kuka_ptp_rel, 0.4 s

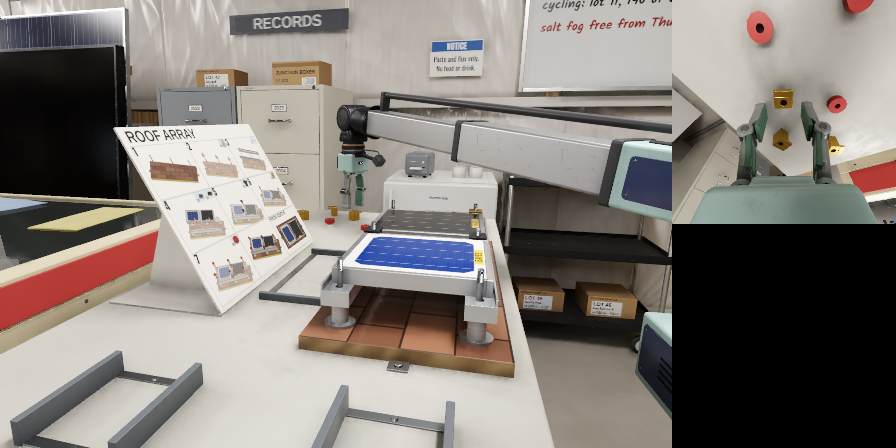R joints -44 96 282 282 0 -96 -15, 787 702 931, 0 0 -100, -85 52 0, 44. Torso joints 557. Base. Camera -477 494 1157, 96 19 -22, 20 -98 0

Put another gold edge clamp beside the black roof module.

PTP_REL {A1 0.00, A2 -0.97, A3 -0.9, A4 -0.9, A5 0.00, A6 0.97, A7 0.00}
